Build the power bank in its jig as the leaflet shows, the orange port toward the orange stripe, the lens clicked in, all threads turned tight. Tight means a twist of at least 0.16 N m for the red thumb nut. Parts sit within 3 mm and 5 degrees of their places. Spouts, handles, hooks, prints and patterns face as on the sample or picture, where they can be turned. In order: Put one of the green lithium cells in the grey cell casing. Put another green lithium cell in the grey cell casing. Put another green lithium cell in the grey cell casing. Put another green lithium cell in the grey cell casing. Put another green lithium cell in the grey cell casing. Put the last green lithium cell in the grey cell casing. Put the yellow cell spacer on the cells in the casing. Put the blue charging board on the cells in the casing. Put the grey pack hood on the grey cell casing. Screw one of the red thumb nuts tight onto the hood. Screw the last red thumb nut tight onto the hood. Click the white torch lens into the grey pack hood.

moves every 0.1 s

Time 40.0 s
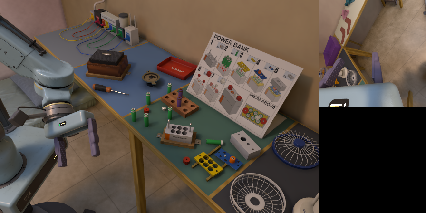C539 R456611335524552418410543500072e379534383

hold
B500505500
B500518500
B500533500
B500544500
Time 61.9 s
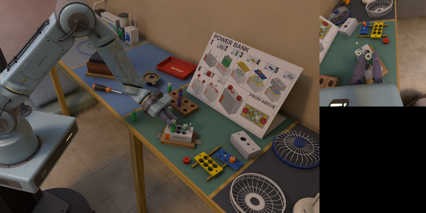C539 R516661421574542447441500419016e445566430

R500519501
R500519500
R500514500
R500509500
hold
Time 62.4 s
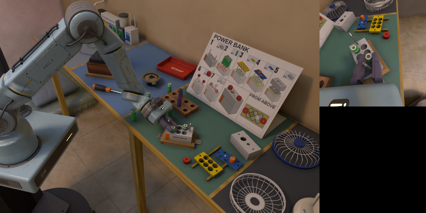C539 R516668421574542447441500419016e450572432

R500501500
hold
hold
R500500500500500500510
R500500500500500500503
hold
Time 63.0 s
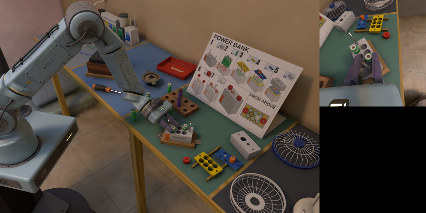C539 R516669421574542447441500419024e450572432

R500499500
R499494500
R499488500
R500482500
R501478500
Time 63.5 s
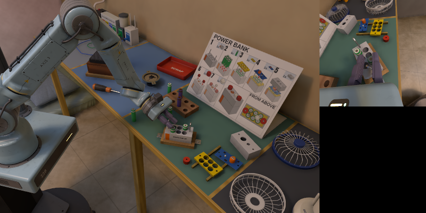C539 R516663421574542447441500419020e447569431

R500478504501498503500
R499481511503496508500
R499486518504494512507
R500493521504493513500
R500499522505492514500
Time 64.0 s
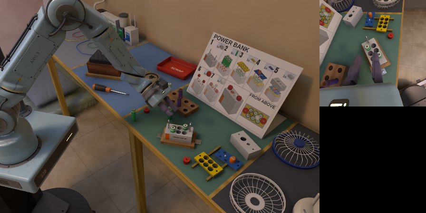C539 R516655429569557457450495413027e440560427

R500501523505491514500
R499501523506490513500
R499502523506489513500
R499503522506490512500
R499505523506490512500
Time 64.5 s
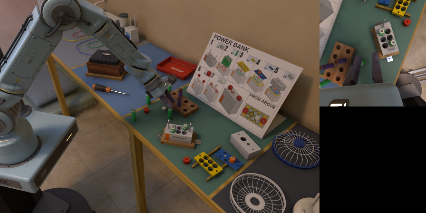C539 R515656441559577476469494405027e438558422

R499508523507489512500
R499511522507488511500
R499513518505491508500
R499514511503495504500
R500512504502498502500
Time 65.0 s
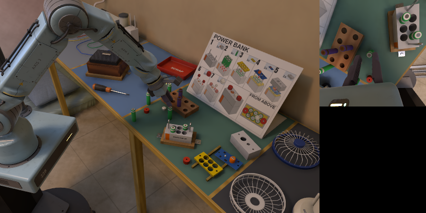C539 R515662450550586491484499401027e443561418

hold
hold
hold
R501503500500499502500
R503506501501499504500
